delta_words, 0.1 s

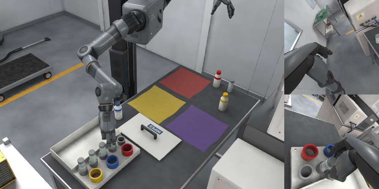R -141 929 833, 1 100 0, 9 0 -100, 42, tips 16 18 124, 26 76 124, 6 77 125, -13 41 66. L 514 680 1673, -1 100 0, -91 -1 41, 96, tips 17 13 122, 29 -106 123, 6 -107 125, -18 -107 121. Base. Camera 1039, 0 63 78, 100 0 0

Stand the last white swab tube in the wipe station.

R up 21 open 6t500497500i500503500m500503500r500500500 L right 0
